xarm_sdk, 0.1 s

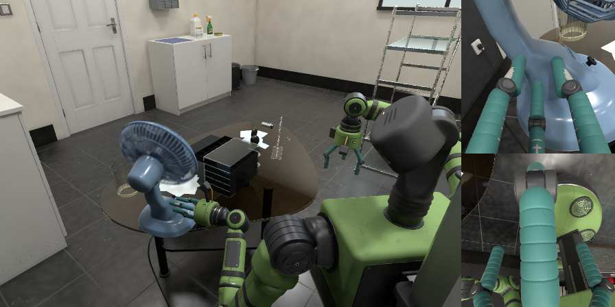R 476 -96 216, 0 0 -100, 0 -100 0, 102. L 449 482 121, 51 86 -4, 83 -48 29, 31. Camera -348 376 750, 87 -9 -48, -10 -99 0
right.set_servo_cartesian([475.6, -96.4, 215.6, 180.0, 0.0, 0.0])
right.set_gripper_position(849)
left.set_servo_cartesian([448.5, 482.0, 121.2, 97.1, -73.2, 142.3])
left.set_gripper_position(260)

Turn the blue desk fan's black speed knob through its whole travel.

right.set_servo_cartesian([475.7, -96.5, 215.5, 180.0, 0.0, 0.0])
left.set_servo_cartesian([472.5, 441.8, 114.2, 127.7, -72.2, 122.0])
left.set_gripper_position(215)
